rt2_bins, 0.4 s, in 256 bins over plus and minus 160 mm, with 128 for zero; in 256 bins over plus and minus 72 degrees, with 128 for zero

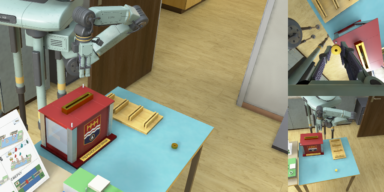R 319 -192 1036, 0 0 -100, 59 -81 0, 26. Base. Camera 675 -1481 1795, -5 84 -54, 99 13 11

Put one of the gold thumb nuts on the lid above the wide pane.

0 128 129 99 127 128 140 255 128 128 128
